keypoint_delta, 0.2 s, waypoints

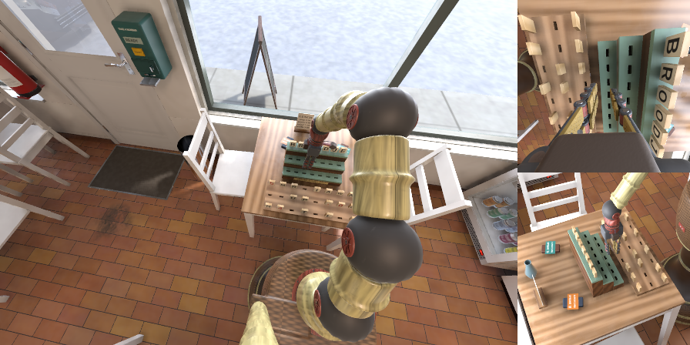R 254 837 546, 0 100 -1, 17 1 98, 26. Base. Camera 1757, 0 86 50, 100 0 0

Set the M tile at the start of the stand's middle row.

R456527481498499500498499500 B500500500
